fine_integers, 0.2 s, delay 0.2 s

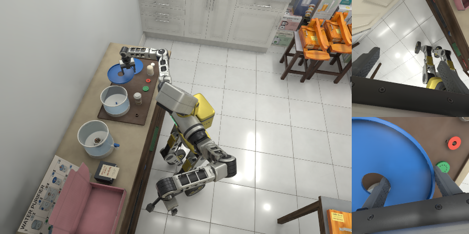R 131 -695 173, 0 0 -100, -98 22 0, 80. L 369 400 508, 0 0 -100, 0 -100 0, 110. Base. Camera 468 626 1591, -27 -46 -85, -87 49 1
13132,-69541,17256,19664,-24487,60,7951,36895,39978,50823,-31402,-17,-22,11000,0,0,0

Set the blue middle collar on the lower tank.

20404,-61250,20268,19680,-24512,8,6954,36929,39995,50794,-31408,-20,-14,11000,-21,1,1
